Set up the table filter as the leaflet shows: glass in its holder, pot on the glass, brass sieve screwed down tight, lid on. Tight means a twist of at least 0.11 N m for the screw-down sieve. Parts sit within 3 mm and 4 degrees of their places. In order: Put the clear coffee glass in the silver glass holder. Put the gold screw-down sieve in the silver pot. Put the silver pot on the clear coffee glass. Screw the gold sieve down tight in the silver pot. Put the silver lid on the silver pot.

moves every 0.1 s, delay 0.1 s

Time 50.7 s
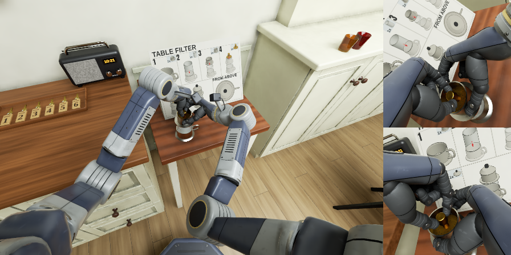C552 R493627365418557496495500600052t514513624i524579625m506580625r490543556l478542551e512614269 L492621365500600500459500409005t515468624i516440625m507456564r491459557l479459552e439612291

hold
hold
Lr500499499l500499499
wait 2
Lt501493498i501506498m500500501r500501501l500501501
Lt500504500i500496500m500500502r500501503l500501502
Lt500505500i500495500m500500503l501501503
Lr500500503
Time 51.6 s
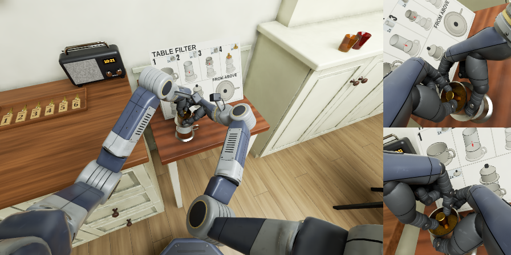C552 R493627365418557496495500600052t514513624i524579625m506580625r490543556l478542551e512614269 L492621365500600500459500409008t515469624i516438625m507455564r490459558l478459552e439612291

Lt501502500i499498500m500500502l501500502
Lm500500502r500500502
Lt501499500i499501500
Lt501494499i501506499m500500502l500501501
Lt501487497i502514497r500501501
Lt501483496i503517496
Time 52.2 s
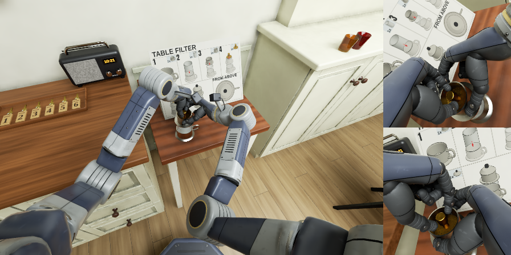C552 R493627365418557496495500600052t514513624i524579625m506580625r490543556l478542551e512614269 L492621365500600500459500409010t516471624i515437625m507455568r490459561l479459555e439612291

Lt497485496i502515496r500500501l500500501
Lm500500501
Lt497485496i503515495
Lt498484496
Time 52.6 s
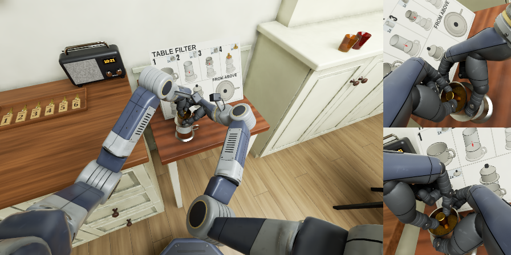C552 R493627365418557496495500600052t514513624i524579625m506580625r490543556l478542551e512614269 L493621365500600500459500409005t515468624i516441625m507455569r490459562l478460556e439612291

Lt498483495i504515494
Lt499482495i503516494r500500501
Lt500482496
hold
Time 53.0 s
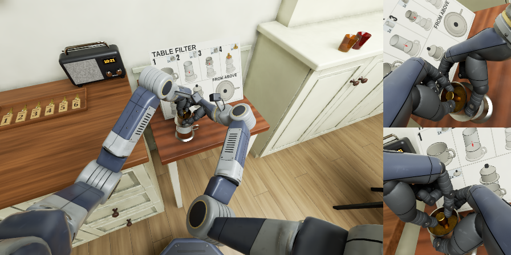C552 R493627365418557496495500600052t514513624i524579625m506580625r490543556l478542551e512614269 L492621365500600500459500409003t510467624i521442625m507455569r490459562l478460556e439612291

Lt503483497i499516495
Lt496498500i503502500
Lt494500500i505500500
Lt495502499i504498499
